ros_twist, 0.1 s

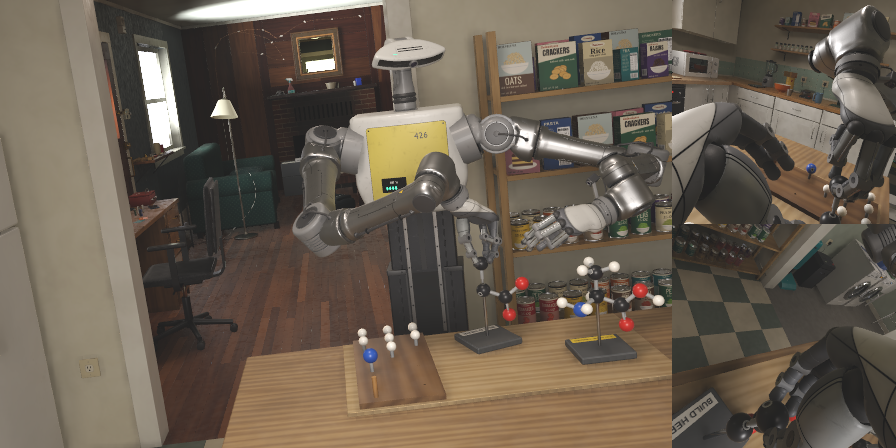R 494 172 209, 15 8 -99, -69 72 -5, 20, tips 16 33 134, 26 71 136, 7 67 134, -11 46 60. L 504 291 235, -20 -77 -60, -83 46 -31, 47, tips 13 -19 134, 25 -82 135, 7 -83 135, -11 -44 71. Base. Camera 2174 164 648, -97 -18 -19, -16 98 -12

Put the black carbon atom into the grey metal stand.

right_twist: {linear: {x: 0.001, y: 0.005, z: -0.016}, angular: {x: 0.00, y: 0.00, z: 0.00}}
right_gripper: {position: 0.005}
right_thumb: {thumb_x: 0.000, thumb_y: 0.000, thumb_z: 0.000}
right_index: {index_x: 0.000, index_y: 0.000, index_z: 0.000}
right_middle: {middle_x: 0.000, middle_y: 0.000, middle_z: 0.000}
right_ring: {ring_x: 0.000, ring_y: 0.000, ring_z: 0.000}
left_twist: {linear: {x: 0.000, y: 0.000, z: 0.000}, angular: {x: 0.00, y: 0.00, z: 0.00}}
left_gripper: {position: 0.047}
left_thumb: {thumb_x: 0.000, thumb_y: 0.000, thumb_z: 0.000}
left_index: {index_x: 0.000, index_y: 0.000, index_z: 0.000}
left_middle: {middle_x: 0.000, middle_y: 0.000, middle_z: 0.000}
left_ring: {ring_x: 0.000, ring_y: 0.000, ring_z: 0.000}
cmd_vel: {linear: {x: 0.000, y: 0.000}, angular: {z: 0.00}}
